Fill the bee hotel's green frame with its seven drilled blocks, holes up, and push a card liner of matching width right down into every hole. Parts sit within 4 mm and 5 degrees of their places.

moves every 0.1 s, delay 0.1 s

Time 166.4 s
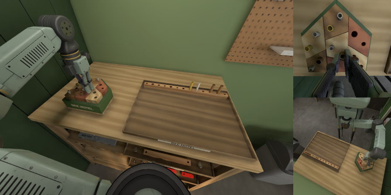C545 R430585353501600500597499477012e417547267 E502545

hold
hold
R501500500500500500504
hold
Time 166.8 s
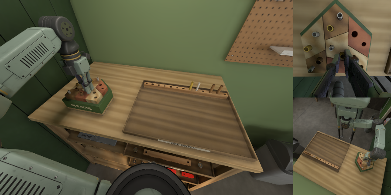C545 R430585353501600500597499477012e417547267 E502545

hold
hold
R500499500
R500495500
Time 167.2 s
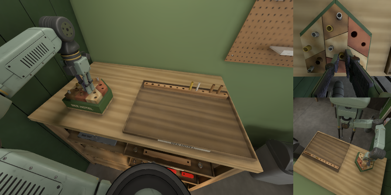C545 R430585353501600500597499477016e417547267 E502545

R501490500
R507482501
R516478501
R534482503
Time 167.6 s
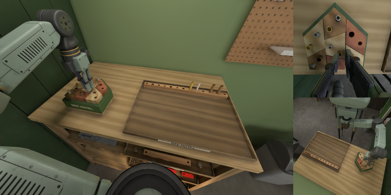C545 R433578354501600500597499477016e419544268 E502545

R549490504500500500508
R560497505
R565499506
R567499506
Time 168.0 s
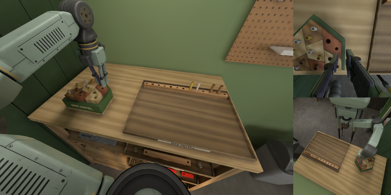C545 R456576355501600500597499477024e423539275 E502545

R566499506
R566500505e515499533
R568500505e518502538
R566500506e522498537
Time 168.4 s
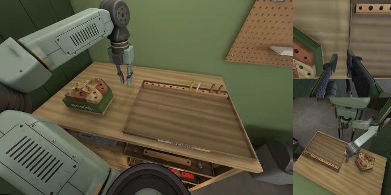C545 R483575358501600500597499477024e430537288 E502545

R566499506e526500540
R565499506e528504542
R566500506e534500540
R565500505e538495535
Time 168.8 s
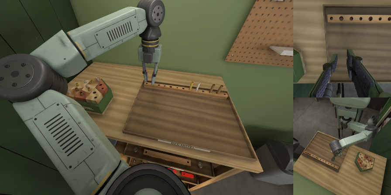C545 R510575360501600499597499477024e442537304 E502545

R567500505e542503539
R566500506e545506538
R567500506500500500500e550502533
R565499506
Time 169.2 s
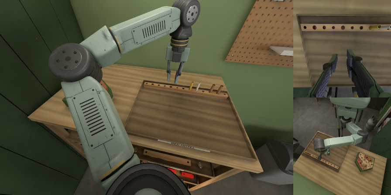C545 R538575362501600499597499477024e462537319 E502545

R565499505
R565501506
R566503506
R565510506
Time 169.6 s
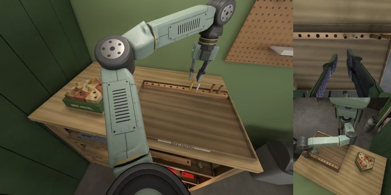C545 R565575364500600499597500477024e485536327 E502545

R563518506
R552522505
R541519504
R524511503
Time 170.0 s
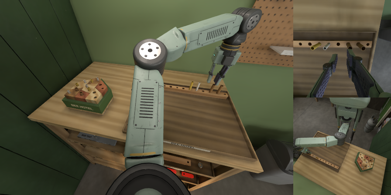C545 R587583365500600499597500477024e506540331 E502545

R512505503
hold
hold
hold
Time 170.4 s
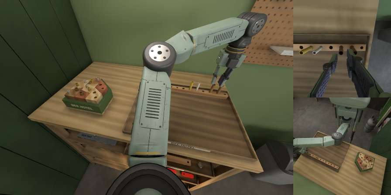C545 R590584366501600499597499477024e509541331 E502545

hold
R499504500
R499508500
R499512500
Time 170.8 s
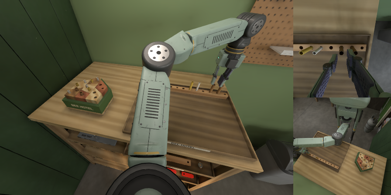C545 R590586366501600499597499477024e508542331 E502545

R500512500
R500509500
R500505500500500500487
R500502500
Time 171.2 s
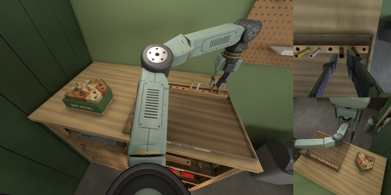C545 R590589366501600499597499477023e507543332 E502545

hold
hold
hold
R500497500
R499493500500500500496
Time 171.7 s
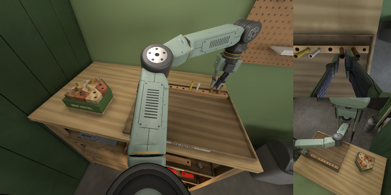C545 R590589366501600499597499477014e507543332 E502545

R499482500
R498471500
R492460500
R482455500
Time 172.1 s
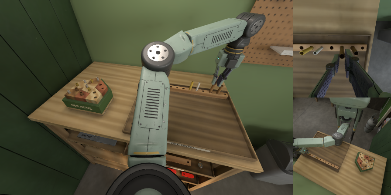C545 R589581366501600499597499477013e508539330 E502545

R464455500
R449461499
R439473499
R434486498
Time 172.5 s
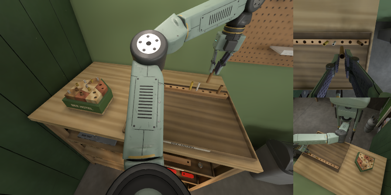C545 R573563366501600500597499477013e494531326 E502545

R431496498
R430499498
R432501498
R431501499e447508482
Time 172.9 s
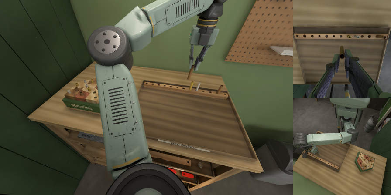C545 R546561365501600500597499477013e470531319 E502545

R430502499
R430502499
R431501498
R431501498
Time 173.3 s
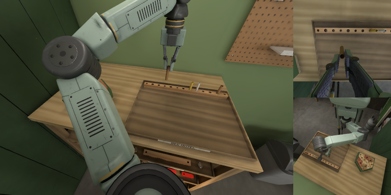C545 R518562365501600500597499477013e450535310 E502545

R432501498
R432502498
R432501499
R431501498
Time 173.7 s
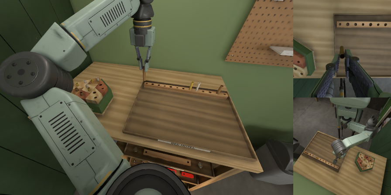C545 R490562364501600500597499477013e436539299 E502545

R433501499e479502471
R433501498e483498470
R434500498e486500475
R436501498
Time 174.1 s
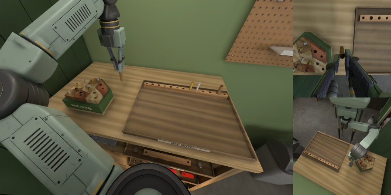C545 R462562363501600499597499477013e428540288 E502545

R446503499
R458505500
R474505500
R487503500
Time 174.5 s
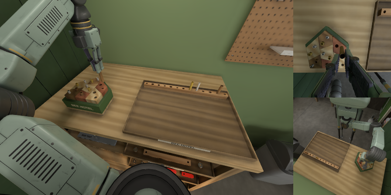C545 R441563363501600499597499477013e425542284 E502545

R495501500
hold
hold
hold
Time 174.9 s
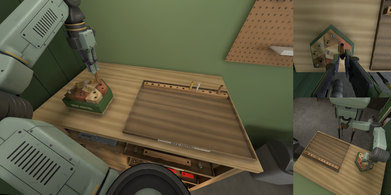C545 R439564363500600499597499477013e425542283 E502545

R501501502
R502501503500500499500
R501504504
R501506503e500498498
R501510501e499496494
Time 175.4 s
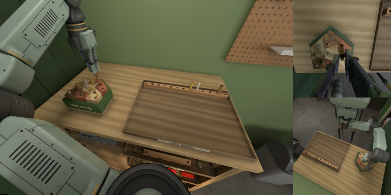C545 R440565364501600499597499477013e425542284 E502545

R501513500e498497492
R500517500e496503494
R499519500
R500520500
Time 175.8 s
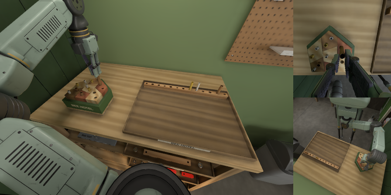C545 R440571364501600499597499477014e424543282 E502545

R500521500
R500521500
R500520500
R500517499
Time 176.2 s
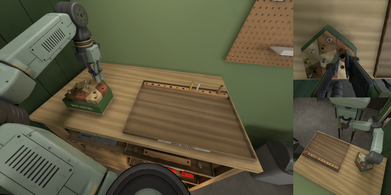C545 R440579364501600499597499477013e421547280 E502545

R501514500500500499500
R501509500
R501506500
hold
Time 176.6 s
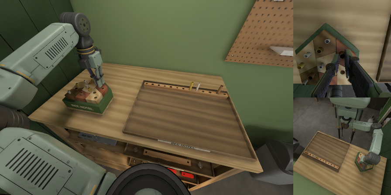C545 R440584364501600499597499477013e421549280 E502545

hold
R501501500500500500510
R501501500500500500505
hold
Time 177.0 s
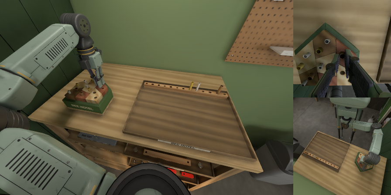C545 R440585364501600500597499477018e420549280 E502545

hold
R500498500
R500494500
R504486500
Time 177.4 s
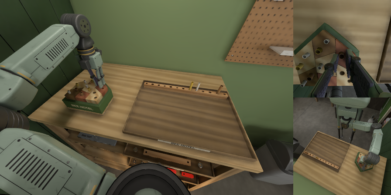C545 R440584364501600500597499478018e421549280 E502545

R510478500
R524478500
R540486500
R554495501500500500506
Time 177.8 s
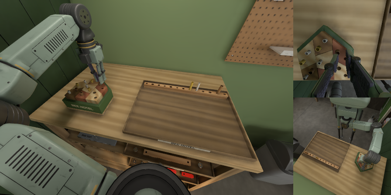C545 R447576364501600500597499478018e424544282 E502545

R562498501
R567499500
R566499500
R565500500
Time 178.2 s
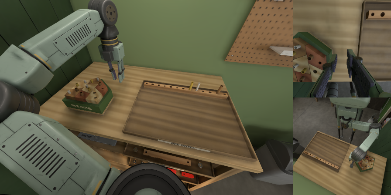C545 R472576364501600500597499478024e429540290 E502545

R567500500
R566500500
R567499500
R565499500e531504536
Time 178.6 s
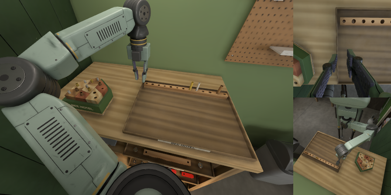C545 R500576364501600500597499478024e441536302 E502545

R565499500e534507538
R567500501
R566500501500500500500
R568499500e548502531
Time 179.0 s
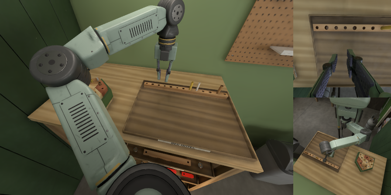C545 R526575364501600499597499478024e457536315 E502545

R567500500e550508531
R567500501e552506526
R565500500e554499519
R566500500e557498515
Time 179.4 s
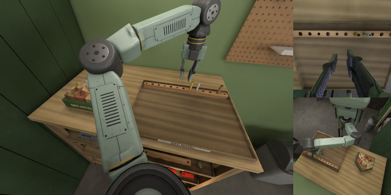C545 R554575364501600499597499477024e479537326 E502545

R565501501e558500511
R565506501
R563515500501500500500
R558521500
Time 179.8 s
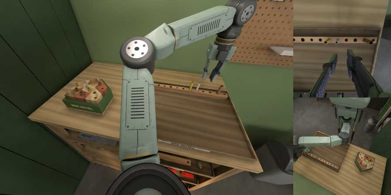C545 R581577364501600499597499478024e504539330 E502545

R546521501
R531515501
R517508501
R507502502
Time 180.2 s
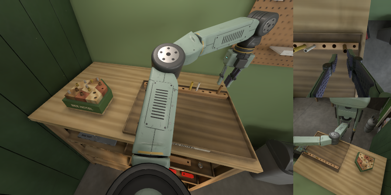C545 R599584363500600499597500478024e518543330 E502545

hold
R500500501
hold
hold
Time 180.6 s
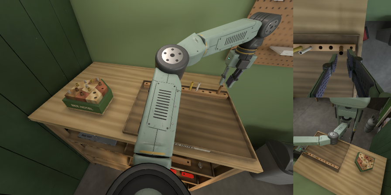C545 R600584364501600500597499478024e518543330 E502545

hold
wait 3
R498505499
R498509499
R498512500
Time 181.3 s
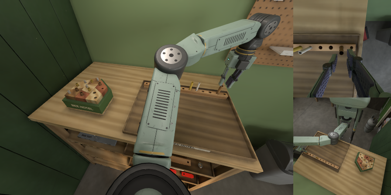C545 R599586364501600500597499478024e517544331 E502545

R500513500
R500510500
R500505500500500500486
R500501500
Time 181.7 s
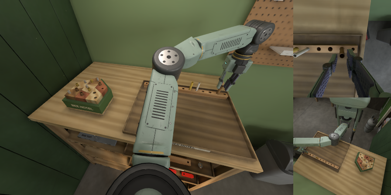C545 R599590364501600500597499478024e516545331 E502545

hold
hold
hold
R500498500
R500493500500500500497
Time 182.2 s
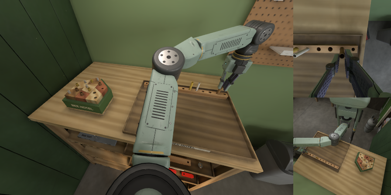C545 R599590364501600500597499478013e516545331 E502545

R500481500500500500497
R499470500500500500497
R492460499500500500506
R481456499
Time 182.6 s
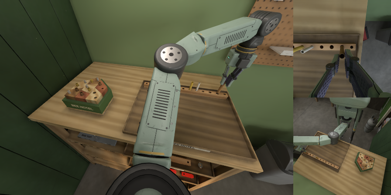C545 R598579364501600500597499478013e517540329 E502545

R465456497
R449459496
R439471494
R433484494
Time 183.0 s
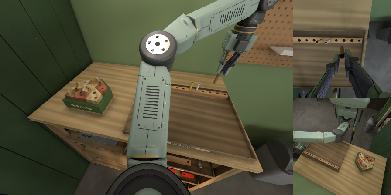C545 R579562362501600501597499478013e501532326 E502545

R433495493
R433500493
R432501493
R432501493e442508483
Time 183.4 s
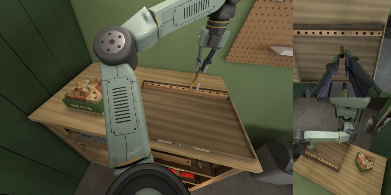C545 R552561359501600501597499478013e475531321 E502545

R432501493
R432502494
R431501494
R432501493
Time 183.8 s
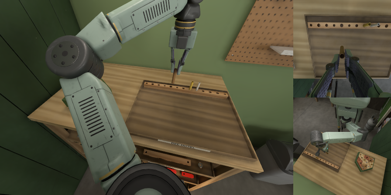C545 R524561357501600500597499478013e453534312 E502545

R432501493
R432501493
R432501494e463507463
R433502494e468503460
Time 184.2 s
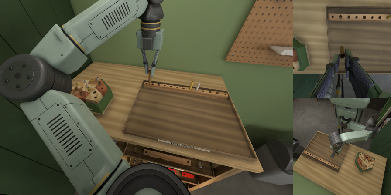C545 R497561354501600500597499478013e436539299 E502545

R433501493e472501459
R432501493e477499458
R432500493500500500500e480502462
R433501493e484500463
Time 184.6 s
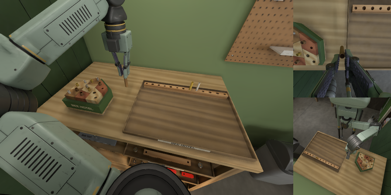C545 R469562351501600500597499478013e426540282 E502545

R435501494e489497467
R436501494e491500472
R446502495
R459505496
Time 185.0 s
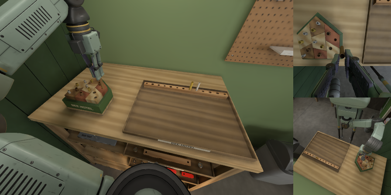C545 R444562349502600500597498478013e421540271 E502545

R474505498e497502492
R487503499e500496493
R496501500
hold
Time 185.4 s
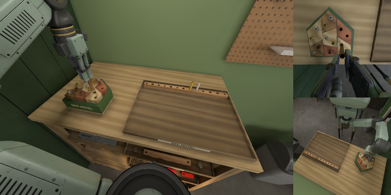C545 R436563348501600500597499478013e420540268 E502545

hold
R500500500
hold
R500500501
R500501503
R500504503
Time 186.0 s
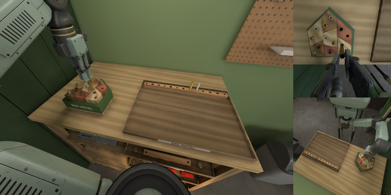C545 R436564349501600500597499478013e421540268 E502545

R501506502
R501510501
R500513501
R500517500
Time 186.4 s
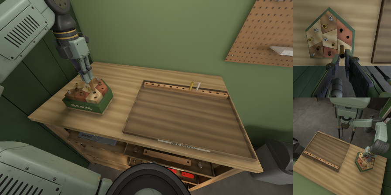C545 R437567349501600500597499478013e420542268 E502545

R500519499
R500521500
R500521500
R500520500
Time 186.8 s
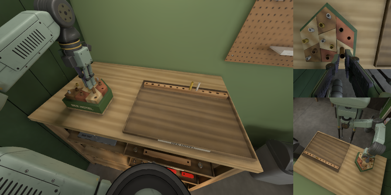C545 R437576349501600500597499478013e418546267 E502545

R500519500
R500517500
R500515500
R500510500
